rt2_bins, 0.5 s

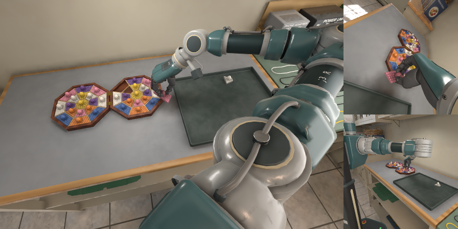R 399 -319 885, 4 1 -100, 62 78 3, 8, tips 15 34 124, 25 57 125, 7 58 125, -10 43 56, -22 42 51. Base. Head -46 57. Camera 100 -56 1343, 37 -39 -84, -72 -69 0

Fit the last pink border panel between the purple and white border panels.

0 169 143 128 139 110 57 255 128 128 128 128 128 128 128 128 128 128 128 128 128 128 128 128 128 128 128 128
